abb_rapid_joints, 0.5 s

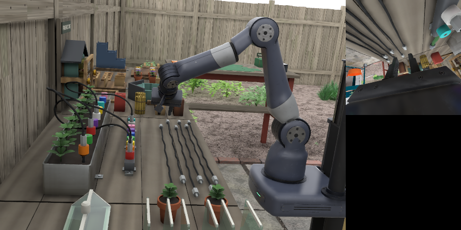R joints 3 29 85 -45 71 -71, 499 -174 95, -2 -67 -74, 100 -7 4, 29. Torso joints 388. Base. Camera 626 1259 472, -11 -96 -26, -99 9 7
MoveAbsJ [3.3,28.8,85.4,-45.0,71.0,-70.9], vmax, fine, tool0;
g_MoveTo 29.2;
Set_torso [387.8];
Set_base [0.0,0.0,0.0];

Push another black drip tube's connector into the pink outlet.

MoveAbsJ [6.2,32.4,88.3,-50.7,65.6,-69.8], vmax, fine, tool0;
Set_base [0.0,-0.1,0.0];
